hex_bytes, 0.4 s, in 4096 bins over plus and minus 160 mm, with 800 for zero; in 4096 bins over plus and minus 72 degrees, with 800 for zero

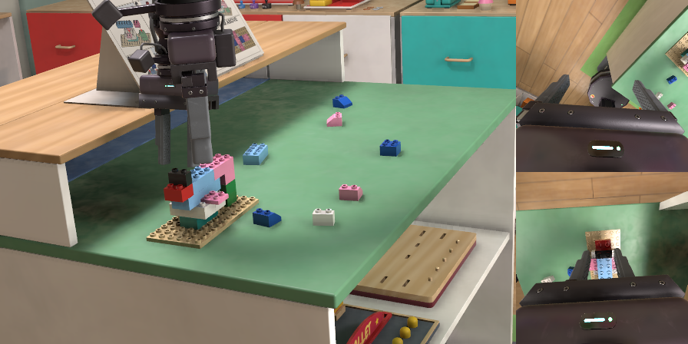R -149 393 1213, -9 98 -19, -89 0 45, 40. L -85 273 915, 0 100 0, -8 0 100, 110. Base. Camera 519, -3 33 94, 100 8 0

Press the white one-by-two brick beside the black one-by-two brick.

6D95C97907FC7A97A2873800800800800800800000800800800
